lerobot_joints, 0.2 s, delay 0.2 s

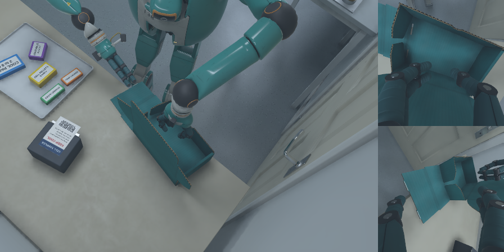R joints 97 68 -106 130 11 -12 95, 397 -19 943, 27 78 -56, 52 37 77, 126, tips 0 -75 146, 12 74 147, -12 74 147. L joints 125 54 -124 86 -54 62 115, 530 205 980, 0 0 -100, 22 98 0, 34, tips 0 26 146, 12 -25 147, -12 -25 147. Torso joints 473. Base. Camera 991 252 1963, -45 -1 -89, -35 92 17
{"right_j1.pos": 96.6, "right_j2.pos": 67.6, "right_j3.pos": -106.5, "right_j4.pos": 129.7, "right_j5.pos": 11.1, "right_j6.pos": -11.6, "right_j7.pos": 94.8, "right_grip.pos": 100, "right_thumb_x.pos": 0.0, "right_thumb_y.pos": -75.2, "right_thumb_z.pos": 145.5, "right_index_x.pos": 11.5, "right_index_y.pos": 73.9, "right_index_z.pos": 146.6, "right_middle_x.pos": -11.5, "right_middle_y.pos": 74.5, "right_middle_z.pos": 146.6, "left_j1.pos": 124.8, "left_j2.pos": 53.9, "left_j3.pos": -124.4, "left_j4.pos": 85.9, "left_j5.pos": -54.2, "left_j6.pos": 62.1, "left_j7.pos": 115.1, "left_grip.pos": 27, "left_thumb_x.pos": 0.0, "left_thumb_y.pos": 26.0, "left_thumb_z.pos": 145.6, "left_index_x.pos": 11.5, "left_index_y.pos": -24.9, "left_index_z.pos": 146.6, "left_middle_x.pos": -11.5, "left_middle_y.pos": -25.4, "left_middle_z.pos": 146.7, "t1.pos": 473.3, "forward.pos": 0.0, "left.pos": 0.0, "turn_left.pos": 0.0}

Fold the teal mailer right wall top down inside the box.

{"right_j1.pos": 96.7, "right_j2.pos": 67.4, "right_j3.pos": -106.5, "right_j4.pos": 129.7, "right_j5.pos": 11.1, "right_j6.pos": -11.8, "right_j7.pos": 94.8, "right_grip.pos": 100, "right_thumb_x.pos": 0.0, "right_thumb_y.pos": -75.7, "right_thumb_z.pos": 145.2, "right_index_x.pos": 11.5, "right_index_y.pos": 74.4, "right_index_z.pos": 145.9, "right_middle_x.pos": -11.5, "right_middle_y.pos": 74.4, "right_middle_z.pos": 146.1, "left_j1.pos": 124.8, "left_j2.pos": 54.1, "left_j3.pos": -124.5, "left_j4.pos": 86.0, "left_j5.pos": -54.2, "left_j6.pos": 62.0, "left_j7.pos": 115.1, "left_grip.pos": 27, "left_thumb_x.pos": 0.0, "left_thumb_y.pos": 25.8, "left_thumb_z.pos": 145.6, "left_index_x.pos": 11.5, "left_index_y.pos": -24.7, "left_index_z.pos": 146.5, "left_middle_x.pos": -11.5, "left_middle_y.pos": -25.5, "left_middle_z.pos": 146.7, "t1.pos": 473.3, "forward.pos": -6.1, "left.pos": 40.3, "turn_left.pos": -3.6}
